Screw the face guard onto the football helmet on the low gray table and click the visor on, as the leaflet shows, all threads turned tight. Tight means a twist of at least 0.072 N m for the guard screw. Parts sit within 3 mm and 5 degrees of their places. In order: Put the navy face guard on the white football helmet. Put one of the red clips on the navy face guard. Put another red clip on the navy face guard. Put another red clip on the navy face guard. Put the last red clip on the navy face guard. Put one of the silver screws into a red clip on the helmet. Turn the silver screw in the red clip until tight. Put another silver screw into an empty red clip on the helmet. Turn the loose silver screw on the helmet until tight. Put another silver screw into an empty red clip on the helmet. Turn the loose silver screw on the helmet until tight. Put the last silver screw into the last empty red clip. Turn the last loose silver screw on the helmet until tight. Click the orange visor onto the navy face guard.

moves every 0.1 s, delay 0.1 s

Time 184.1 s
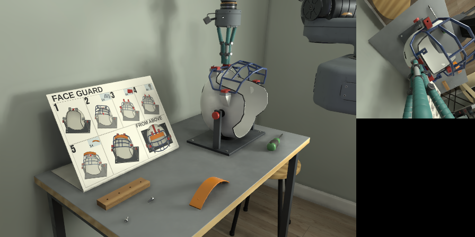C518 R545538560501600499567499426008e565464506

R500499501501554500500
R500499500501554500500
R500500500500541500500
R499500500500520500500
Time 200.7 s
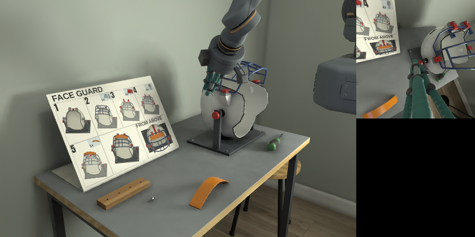C518 R527550502484569571541439568011e563446448

R524495535504513512500
R514498520502507507500
R506499508501503503500
hold
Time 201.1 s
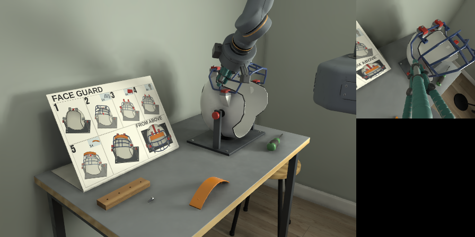C518 R534548512485565575556443560011e568447453

hold
hold
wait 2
R500501501
R500502503
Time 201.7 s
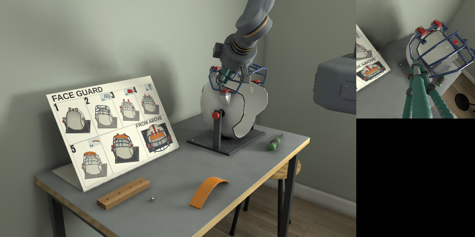C518 R535548512485564575556443560011e568447453

R500502504
R500503505
R501503505
R501503503
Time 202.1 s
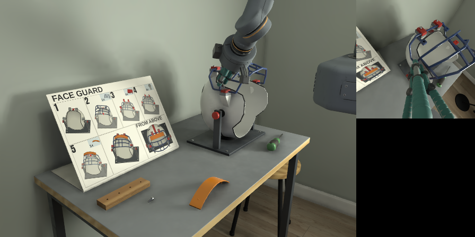C518 R535549514485564575556443560011e568448454

R500502501
R500502500
R500502500
R500502500
